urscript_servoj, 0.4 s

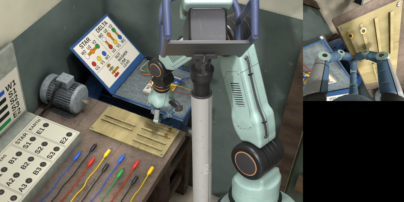R joints -21 12 119 -6 38 -55, 360 146 48, 1 0 -100, 16 99 1, 7, tips 0 -12 132, 10 6 132, -10 6 132. Torso joints 166. Base. Camera -847 685 1344, 68 -28 -67, -37 -93 2
servoj([-0.3720, 0.2013, 2.0807, -0.1132, 0.6698, -0.9561])
rq_move(242)
set_thumb([0.000, -0.012, 0.132])
set_index([0.010, 0.006, 0.132])
set_middle([-0.010, 0.006, 0.132])
set_torso([0.166])
set_base([0.000, 0.000, 0.0000])

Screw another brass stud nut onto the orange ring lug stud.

servoj([-0.2636, 0.2692, 1.8517, -0.0606, 0.8239, -1.3913])
rq_move(255)
set_thumb([0.000, -0.008, 0.130])
set_index([0.003, 0.003, 0.128])
set_middle([-0.004, 0.002, 0.128])
